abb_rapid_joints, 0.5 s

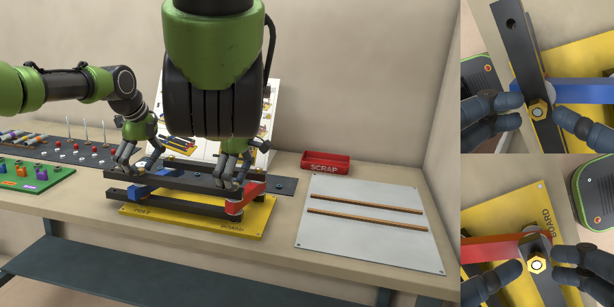R joints -16 9 74 -22 -53 -141, 549 -115 98, -7 2 -100, -97 25 7, 26, tips 0 -22 129, 12 21 131, -12 20 131. L joints -10 8 75 9 -48 164, 549 125 98, -7 3 -100, 92 -38 -7, 26, tips 0 23 129, 12 -20 130, -12 -21 130. Torso joints 833. Base. Camera -201 -324 496, 89 26 -38, 29 -96 2
T_ROB_R: MoveAbsJ [-16.2,9.0,73.9,-22.2,-53.1,-140.5], vmax, fine, tool0;
T_ROB_R: g_MoveTo 25.7;
T_ROB_R: Set_thumb [0.0,-22.4,129.3];
T_ROB_R: Set_index [11.5,20.5,130.5];
T_ROB_R: Set_middle [-11.5,20.4,130.6];
T_ROB_L: MoveAbsJ [-10.3,7.7,75.5,9.3,-48.1,163.9], vmax, fine, tool0;
T_ROB_L: g_MoveTo 26.4;
T_ROB_L: Set_thumb [0.0,22.6,129.0];
T_ROB_L: Set_index [11.5,-20.5,130.1];
T_ROB_L: Set_middle [-11.5,-21.2,130.5];
Set_torso [833.3];
Set_base [0.0,0.0,0.0];

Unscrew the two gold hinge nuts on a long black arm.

T_ROB_R: MoveAbsJ [-17.8,11.0,71.5,-30.7,-61.0,-120.8], vmax, fine, tool0;
T_ROB_R: g_MoveTo 27.5;
T_ROB_R: Set_thumb [0.0,-23.4,129.2];
T_ROB_R: Set_index [11.5,22.1,130.5];
T_ROB_R: Set_middle [-11.5,21.5,130.6];
T_ROB_L: MoveAbsJ [-8.3,8.8,74.1,22.0,-53.2,140.4], vmax, fine, tool0;
T_ROB_L: g_MoveTo 28.6;
T_ROB_L: Set_thumb [0.0,23.5,129.0];
T_ROB_L: Set_index [11.5,-22.4,130.0];
T_ROB_L: Set_middle [-11.5,-22.3,130.6];
Set_base [-0.1,0.1,0.0];
